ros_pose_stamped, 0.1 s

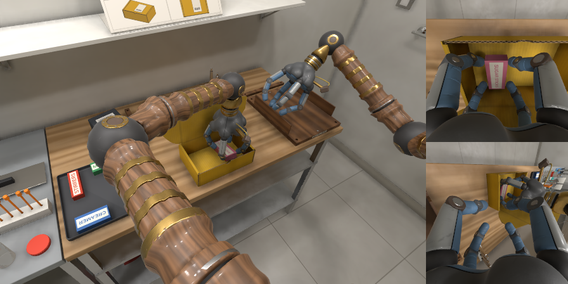R 701 -282 1043, 0 71 -70, 71 50 50, 64, tips 0 -42 179, 42 0 179, 0 42 179, -42 0 178. L 700 -74 905, 0 0 -100, -71 70 0, 74, tips 0 46 179, 48 -2 179, 2 -47 178, -46 1 178. Base. Camera 164 308 1607, 60 -36 -72, -49 -87 3
right_pose: {position: {x: 0.7011, y: -0.2816, z: 1.0431}, orientation: {x: -0.354, y: -0.852, z: -0.356, w: 0.148}}
right_gripper: {position: 0.0640}
right_thumb: {thumb_x: 0.0000, thumb_y: -0.0416, thumb_z: 0.1786}
right_index: {index_x: 0.0418, index_y: -0.0001, index_z: 0.1786}
right_middle: {middle_x: 0.0005, middle_y: 0.0420, middle_z: 0.1787}
right_ring: {ring_x: -0.0421, ring_y: 0.0001, ring_z: 0.1784}
left_pose: {position: {x: 0.7004, y: -0.0735, z: 0.9047}, orientation: {x: 0.386, y: -0.922, z: 0.001, w: 0.000}}
left_gripper: {position: 0.0737}
left_thumb: {thumb_x: 0.0000, thumb_y: 0.0463, thumb_z: 0.1787}
left_index: {index_x: 0.0483, index_y: -0.0021, index_z: 0.1787}
left_middle: {middle_x: 0.0017, middle_y: -0.0470, middle_z: 0.1783}
left_ring: {ring_x: -0.0457, ring_y: 0.0012, ring_z: 0.1782}
base: {forward: 0.0000, left: 0.0000, turn_left: 0.000}

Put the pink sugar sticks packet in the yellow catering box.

right_pose: {position: {x: 0.7005, y: -0.2816, z: 1.0434}, orientation: {x: -0.354, y: -0.853, z: -0.356, w: 0.147}}
right_gripper: {position: 0.0643}
right_thumb: {thumb_x: 0.0000, thumb_y: -0.0422, thumb_z: 0.1785}
right_index: {index_x: 0.0419, index_y: -0.0001, index_z: 0.1786}
right_middle: {middle_x: 0.0004, middle_y: 0.0422, middle_z: 0.1787}
right_ring: {ring_x: -0.0422, ring_y: 0.0002, ring_z: 0.1784}
left_pose: {position: {x: 0.6993, y: -0.0675, z: 0.9489}, orientation: {x: 0.386, y: -0.922, z: 0.000, w: 0.001}}
left_gripper: {position: 0.0918}
left_thumb: {thumb_x: 0.0000, thumb_y: 0.0593, thumb_z: 0.1787}
left_index: {index_x: 0.0603, index_y: -0.0001, index_z: 0.1787}
left_middle: {middle_x: 0.0007, middle_y: -0.0580, middle_z: 0.1793}
left_ring: {ring_x: -0.0577, ring_y: 0.0002, ring_z: 0.1792}
base: {forward: 0.0001, left: 0.0000, turn_left: 0.000}
